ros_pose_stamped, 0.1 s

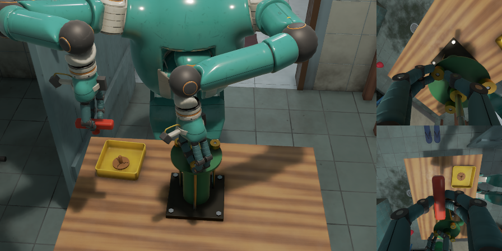R 504 -238 302, 0 1 -100, -99 10 0, 15, tips 0 -16 144, 12 16 145, -12 16 145. L 553 5 199, 13 9 -99, -83 -54 -16, 14, tips 0 16 143, 12 -16 145, -12 -16 145. Base. Camera 1347 -26 1049, -74 1 -67, 3 100 -1
right_pose: {position: {x: 0.5042, y: -0.2379, z: 0.3016}, orientation: {x: -0.671, y: 0.742, z: 0.003, w: 0.002}}
right_gripper: {position: 0.0153}
right_thumb: {thumb_x: 0.0000, thumb_y: -0.0161, thumb_z: 0.1436}
right_index: {index_x: 0.0115, index_y: 0.0164, index_z: 0.1450}
right_middle: {middle_x: -0.0115, middle_y: 0.0163, middle_z: 0.1451}
left_pose: {position: {x: 0.5534, y: 0.0048, z: 0.1989}, orientation: {x: -0.876, y: 0.475, z: -0.037, w: 0.070}}
left_gripper: {position: 0.0143}
left_thumb: {thumb_x: 0.0000, thumb_y: 0.0156, thumb_z: 0.1431}
left_index: {index_x: 0.0115, index_y: -0.0160, index_z: 0.1452}
left_middle: {middle_x: -0.0115, middle_y: -0.0157, middle_z: 0.1452}
base: {forward: 0.0000, left: 0.0000, turn_left: 0.000}

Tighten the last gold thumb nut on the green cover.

right_pose: {position: {x: 0.5045, y: -0.2381, z: 0.3022}, orientation: {x: -0.671, y: 0.742, z: 0.003, w: 0.002}}
right_gripper: {position: 0.0006}
right_thumb: {thumb_x: 0.0000, thumb_y: 0.0188, thumb_z: 0.1230}
right_index: {index_x: 0.0115, index_y: -0.0159, index_z: 0.1265}
right_middle: {middle_x: -0.0115, middle_y: -0.0174, middle_z: 0.1254}
left_pose: {position: {x: 0.5547, y: 0.0044, z: 0.1997}, orientation: {x: -0.864, y: 0.498, z: -0.038, w: 0.069}}
left_gripper: {position: 0.0006}
left_thumb: {thumb_x: 0.0000, thumb_y: -0.0121, thumb_z: 0.1274}
left_index: {index_x: 0.0115, index_y: 0.0084, index_z: 0.1333}
left_middle: {middle_x: -0.0115, middle_y: 0.0078, middle_z: 0.1338}
base: {forward: 0.0001, left: 0.0001, turn_left: 0.000}
